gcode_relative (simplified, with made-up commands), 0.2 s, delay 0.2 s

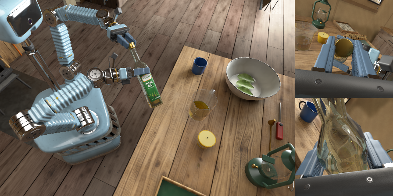R 426 -241 233, 99 -10 -9, 1 -60 80, 66. L 396 -128 316, 29 -96 -3, -94 -29 19, 32. Camera 209 -764 869, 23 50 -84, 93 -37 3

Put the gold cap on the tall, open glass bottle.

T1 G91 G1 X0.0 Y0.0 Z0.0 A0.0 B0.0 C0.0 S55.8
T2 G91 G1 X0.3 Y-3.3 Z-3.0 A0.0 B0.0 C0.0 S0.0
